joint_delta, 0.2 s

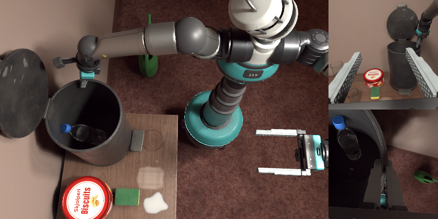R joints 152 11 97 103 34 47 -18, 151 -592 330, 4 -33 -94, -99 -16 2, 6. L joints 99 40 -71 95 -26 40 -48, 406 -76 540, -1 -100 -3, -100 1 1, 80. Torso joints 284. Camera 538 -312 1227, -32 0 -95, -3 100 1

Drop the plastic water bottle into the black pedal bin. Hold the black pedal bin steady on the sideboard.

R508501501502500497490494 L498504508484504522495500
